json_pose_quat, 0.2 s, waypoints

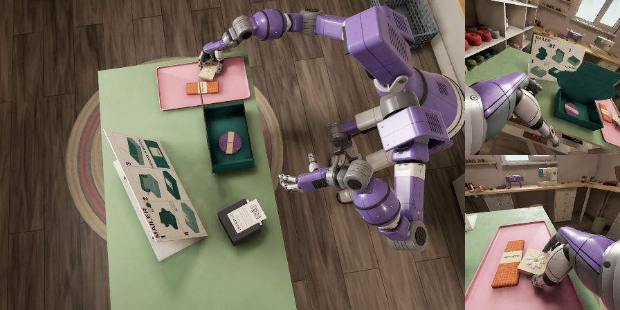R 682 -306 826, 26 51 -82, 89 -45 0, 34, tips 15 13 124, 15 80 126, 6 44 68, -10 40 60. L 461 235 1058, 22 -70 -68, -88 -45 17, 96, tips 15 12 123, 21 -106 124, 4 -106 125, -13 -107 122. Base. Camera 706 690 2435, -4 -36 -93, -99 15 -2
{"right": {"position": [0.682, -0.306, 0.826], "rotation": [0.158, -0.811, -0.501, -0.257], "gripper": 0.034, "thumb": [0.015, 0.013, 0.124], "index": [0.015, 0.080, 0.126], "middle": [0.006, 0.044, 0.068], "ring": [-0.010, 0.040, 0.060]}, "left": {"position": [0.461, 0.235, 1.058], "rotation": [0.272, 0.799, -0.449, 0.293], "gripper": 0.096, "thumb": [0.015, 0.012, 0.123], "index": [0.021, -0.106, 0.124], "middle": [0.004, -0.106, 0.125], "ring": [-0.013, -0.107, 0.122]}, "base": [0.000, 0.000, 0.000]}

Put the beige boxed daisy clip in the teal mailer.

{"right": {"position": [0.666, -0.243, 0.892], "rotation": [0.170, -0.785, -0.542, -0.249], "gripper": 0.020, "thumb": [0.016, 0.034, 0.121], "index": [0.017, 0.060, 0.122], "middle": [0.006, 0.045, 0.063], "ring": [-0.010, 0.041, 0.057]}, "left": {"position": [0.461, 0.236, 1.058]}}
